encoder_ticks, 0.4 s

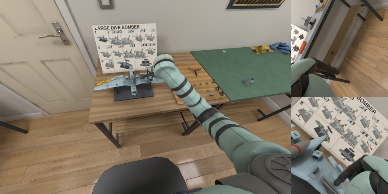R joints 48 26 -23 110 59 -118 87, 557 -119 938, 9 11 -99, 100 -6 8, 12, tips 14 22 104, 14 55 105, 6 37 56. L joints -67 67 50 138 80 -109 129, 147 556 903, -21 -1 -98, -15 -99 5, 81, tips 13 10 103, 18 -89 104, 3 -90 105. Torso joints 223. Base. Camera 148 -13 1337, 58 -13 -80, -18 -98 3
2598,2346,1787,3296,2721,703,3039,12,14,22,104,14,55,105,6,37,56,1288,2807,2622,3620,2964,810,3518,81,13,10,103,18,-89,104,3,-90,105,223,0,0,2048

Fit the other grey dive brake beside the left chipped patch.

2603,2347,1793,3300,2733,688,3044,13,13,22,104,13,57,105,6,36,62,1288,2807,2622,3620,2964,810,3518,81,13,10,103,18,-89,104,3,-90,105,223,0,0,2048
